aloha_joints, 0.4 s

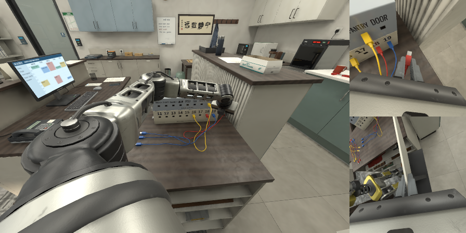R joints 131 65 -121 81 -42 88 -35, 452 -323 330, 4 58 -82, 77 -54 -35, 4. L joints 87 51 -97 79 58 -57 59, 634 363 139, 58 19 -79, 32 -95 0, 14. Torso joints 462. Base. Head 55 35. Camera 91 72 502, 47 67 -57, 82 -57 0
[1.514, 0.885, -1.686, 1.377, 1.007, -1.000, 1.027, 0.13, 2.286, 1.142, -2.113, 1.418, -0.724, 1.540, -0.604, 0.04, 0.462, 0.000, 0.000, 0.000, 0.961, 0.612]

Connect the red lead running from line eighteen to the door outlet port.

[1.562, 0.727, -1.701, 1.200, 0.961, -1.321, 1.460, 0.00, 2.289, 1.138, -2.111, 1.409, -0.716, 1.551, -0.602, 0.00, 0.460, 0.000, 0.000, 0.000, 0.960, 0.612]
